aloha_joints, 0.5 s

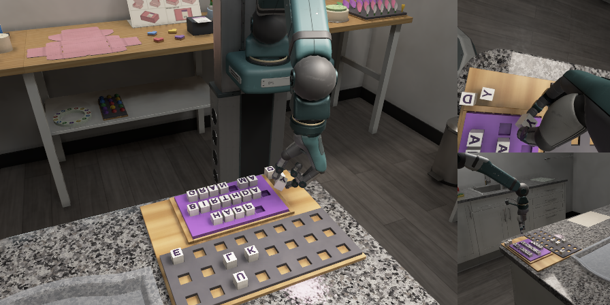R joints 16 40 88 54 -76, 554 -170 72, -31 -52 -80, 38 70 -61, 8, tips 15 31 124, 16 63 125, 7 44 69. Torso joints 682. Base. Camera 1143 -484 561, -80 26 -54, 31 95 0
[0.275, 0.690, 1.535, 0.934, -1.329, 0.08, 0.015, 0.031, 0.124, 0.016, 0.063, 0.125, 0.007, 0.044, 0.069, 0.682, 0.000, 0.000, 0.000]

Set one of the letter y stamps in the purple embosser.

[0.279, 0.770, 1.411, 1.117, -1.967, 0.00, 0.015, 0.034, 0.123, 0.015, 0.060, 0.125, 0.007, 0.043, 0.069, 0.682, 0.000, 0.000, 0.000]
